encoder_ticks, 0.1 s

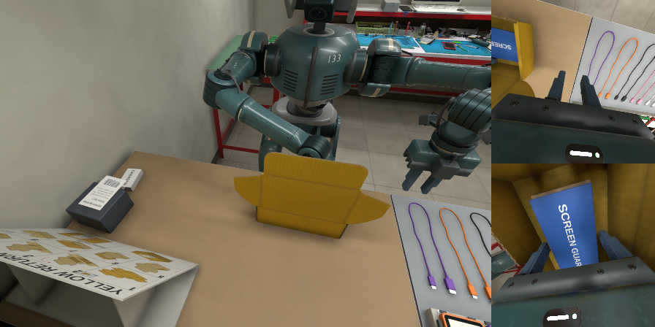R joints 96 4 -106 77 -80 77 -21, 477 35 36, 0 0 -100, 100 1 0, 94. L joints 110 55 -99 98 -77 97 -137, 463 285 172, -1 0 -100, 0 100 0, 30. Torso joints 304. Base. Camera 901 -9 606, -68 -20 -71, -26 97 -2
3145,2099,846,2920,1139,2925,1814,94,3302,2674,925,3162,1168,3149,488,30,304,0,0,2048

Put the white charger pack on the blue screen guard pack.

3154,2101,853,2923,1144,2933,1815,94,3302,2674,925,3162,1168,3149,488,30,304,0,0,2048
